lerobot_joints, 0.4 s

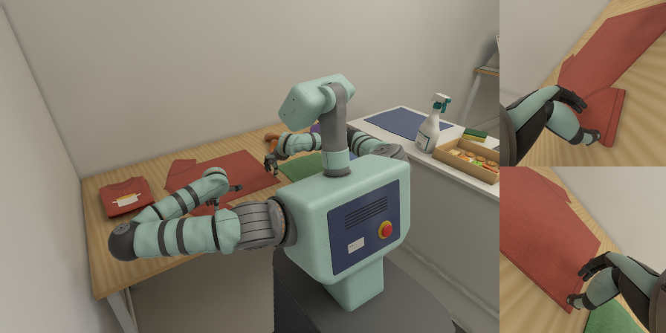R joints 78 47 -57 121 81 -118 121, 524 -79 831, 0 0 -100, 100 0 0, 36, tips 12 15 104, 18 64 105, 4 63 105. L joints 55 78 -40 144 79 -102 109, 446 219 833, 0 0 -100, -100 0 0, 43, tips 13 -11 104, 18 -67 105, 4 -67 105. Torso joints 131. Base. Camera -327 466 1523, 74 -39 -55, -48 -87 -4
{"right_j1.pos": 78.5, "right_j2.pos": 47.3, "right_j3.pos": -57.2, "right_j4.pos": 120.8, "right_j5.pos": 81.5, "right_j6.pos": -118.1, "right_j7.pos": 120.5, "right_grip.pos": 45, "right_thumb_x.pos": 12.3, "right_thumb_y.pos": 14.7, "right_thumb_z.pos": 104.5, "right_index_x.pos": 17.6, "right_index_y.pos": 63.7, "right_index_z.pos": 105.1, "right_middle_x.pos": 3.5, "right_middle_y.pos": 63.4, "right_middle_z.pos": 104.8, "left_j1.pos": 55.4, "left_j2.pos": 78.2, "left_j3.pos": -39.9, "left_j4.pos": 144.2, "left_j5.pos": 79.4, "left_j6.pos": -102.4, "left_j7.pos": 109.1, "left_grip.pos": 54, "left_thumb_x.pos": 12.9, "left_thumb_y.pos": -11.4, "left_thumb_z.pos": 104.4, "left_index_x.pos": 17.7, "left_index_y.pos": -67.4, "left_index_z.pos": 105.4, "left_middle_x.pos": 3.6, "left_middle_y.pos": -67.4, "left_middle_z.pos": 105.1, "t1.pos": 131.1, "forward.pos": 0.0, "left.pos": 0.0, "turn_left.pos": 0.0}

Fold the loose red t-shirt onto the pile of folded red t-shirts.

{"right_j1.pos": 75.4, "right_j2.pos": 46.1, "right_j3.pos": -58.3, "right_j4.pos": 119.4, "right_j5.pos": 76.1, "right_j6.pos": -115.2, "right_j7.pos": 118.4, "right_grip.pos": 45, "right_thumb_x.pos": 12.3, "right_thumb_y.pos": 15.0, "right_thumb_z.pos": 103.9, "right_index_x.pos": 17.6, "right_index_y.pos": 63.5, "right_index_z.pos": 105.1, "right_middle_x.pos": 3.5, "right_middle_y.pos": 63.6, "right_middle_z.pos": 104.9, "left_j1.pos": 51.7, "left_j2.pos": 76.0, "left_j3.pos": -41.7, "left_j4.pos": 142.9, "left_j5.pos": 73.0, "left_j6.pos": -100.6, "left_j7.pos": 107.9, "left_grip.pos": 54, "left_thumb_x.pos": 12.5, "left_thumb_y.pos": -11.0, "left_thumb_z.pos": 104.5, "left_index_x.pos": 17.7, "left_index_y.pos": -67.4, "left_index_z.pos": 105.5, "left_middle_x.pos": 3.5, "left_middle_y.pos": -68.2, "left_middle_z.pos": 105.2, "t1.pos": 131.1, "forward.pos": 0.2, "left.pos": 0.2, "turn_left.pos": 0.0}
